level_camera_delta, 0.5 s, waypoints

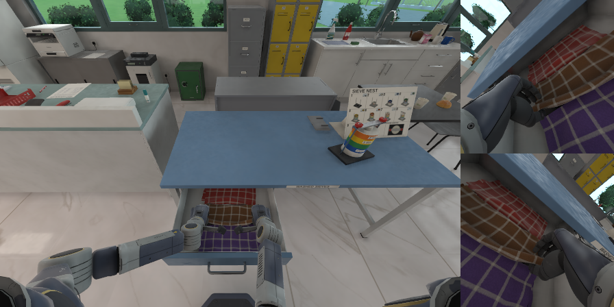R 115 773 354, 0 99 16, 0 -16 99, 25, tips 15 27 124, 21 67 125, 4 67 125, -13 68 122, -27 70 109. L -115 772 354, 0 99 16, 0 16 -99, 25, tips 15 -27 124, 21 -67 125, 4 -67 125, -13 -67 121, -28 -69 110. Base. Head 0 44. Camera 1478, 0 70 72, 100 0 0

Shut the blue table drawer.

R501497489493500500514t501492500i500507500m500507500r500507500l500507500 L500497489493500500514t500508500i500493500m500493500r500493500l500493500
